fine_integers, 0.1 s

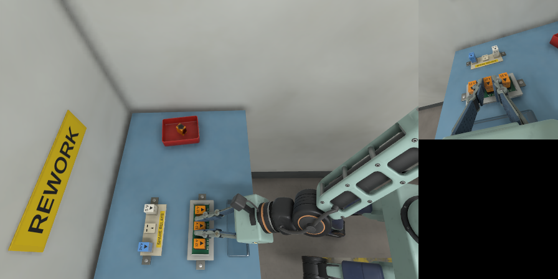R 611 117 64, 78 16 -61, 19 -98 -1, 20. Base. Camera 547 189 669, 15 -48 -87, -98 -20 -5
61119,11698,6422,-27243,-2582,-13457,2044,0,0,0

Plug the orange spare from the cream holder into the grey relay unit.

61101,11611,6723,-27235,-2614,-13576,1092,-17,-5,-1
